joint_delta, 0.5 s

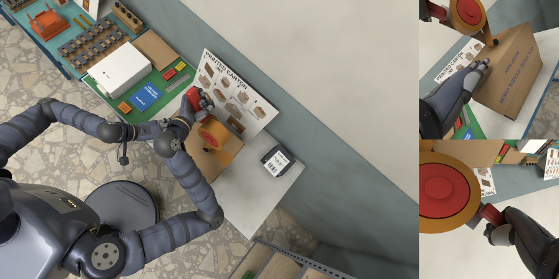R joints 60 39 -36 123 20 -87 -79, 614 -247 1320, 85 -50 13, 47 64 -61, 0, tips 25 60 108, 21 40 76, 6 36 72, -9 31 70, -24 42 88. L joints 55 13 -67 115 29 -74 40, 465 -119 1067, 19 -18 -96, -68 69 -26, 28, tips 56 -104 74, 27 -143 97, 4 -151 104, -18 -145 98, -40 -123 85. Torso joints 787. Base. Camera 284 -319 1969, 30 3 -95, 49 -86 13

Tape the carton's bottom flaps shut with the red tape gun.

R496500502499498506504500t503517487i499496497m500501499r500499497l501500500 L447465451527352426609501t499500500i500500500m500498498r501500500l501500499
